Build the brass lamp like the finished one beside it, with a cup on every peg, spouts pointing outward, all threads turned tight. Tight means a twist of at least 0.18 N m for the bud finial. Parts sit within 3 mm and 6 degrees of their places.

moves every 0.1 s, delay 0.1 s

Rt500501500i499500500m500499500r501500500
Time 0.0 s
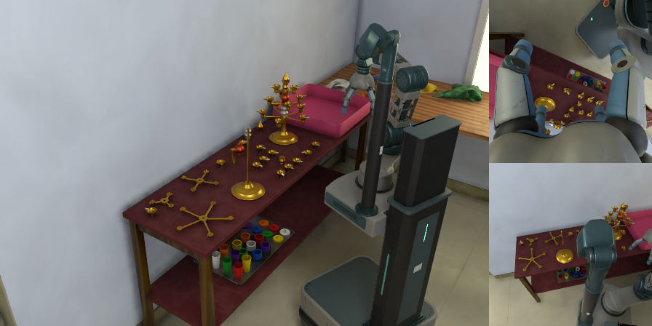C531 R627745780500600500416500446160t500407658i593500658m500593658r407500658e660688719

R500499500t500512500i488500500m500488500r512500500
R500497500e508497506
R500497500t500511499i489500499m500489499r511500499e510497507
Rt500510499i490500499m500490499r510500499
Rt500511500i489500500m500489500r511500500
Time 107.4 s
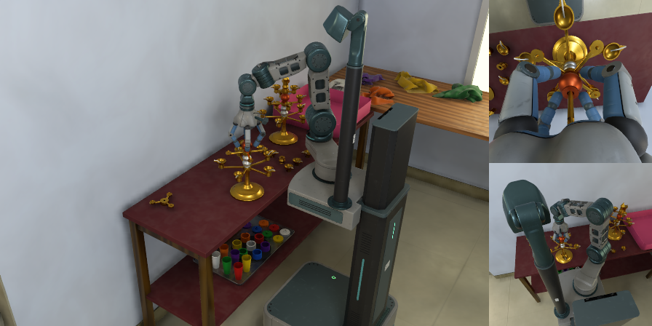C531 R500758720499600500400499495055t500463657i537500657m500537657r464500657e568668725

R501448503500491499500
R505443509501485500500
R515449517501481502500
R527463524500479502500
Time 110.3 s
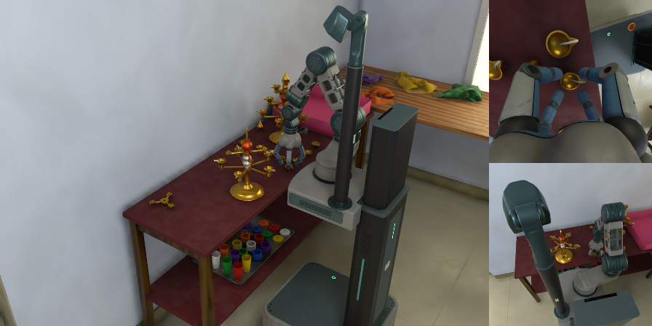C531 R549809764500600500486500401046t500467657i533500657m500533658r467500658e574679745

R500507500
R500504500t500505500i495500500m500495500r506500500
Rt500505500i495500500m500495500r506500500
R500500500t500501500i498500499m500498499r503500499
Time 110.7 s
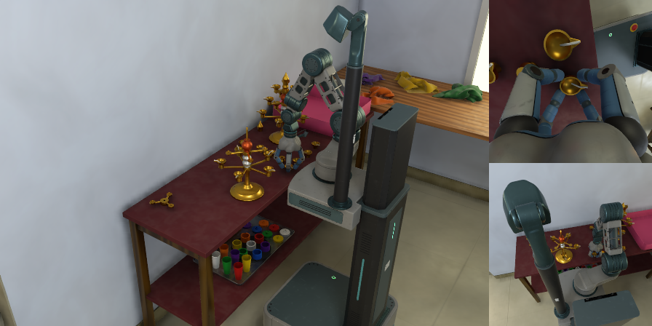C531 R549813764500600501486501401039t500471658i529500658m500529658r472500658e571681746

Rt500504498i493500497m500493497r508500497
Rt500507496i488500494m500488494r512500494
R500497500t500509496i486500494m500486494r514500493
R500483498t500508497m500487495r513500494
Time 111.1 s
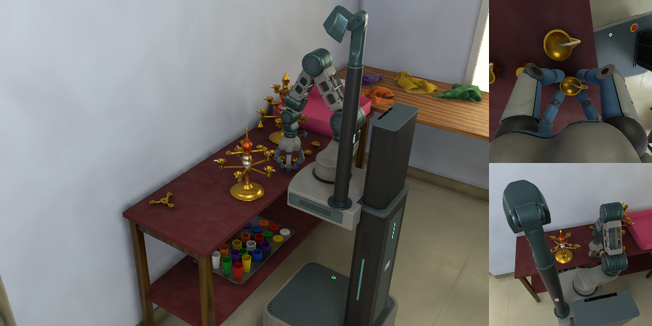C531 R549813764500600501486501401036t500472657i528500657m500528657r473500658e571681746

R500467495m500488495
R497452488500499500500e537478468
R493443480500495500500e543480462
R490439474500486500500
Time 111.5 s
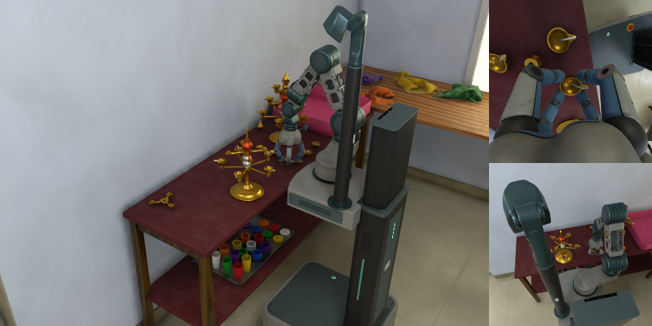C531 R549800762500600501487501401035t500473657i528500657m500527657r474500657e580674738

R486441472499476500500
R481446470499469499500
R478450469499466499500
R473454467500465500500
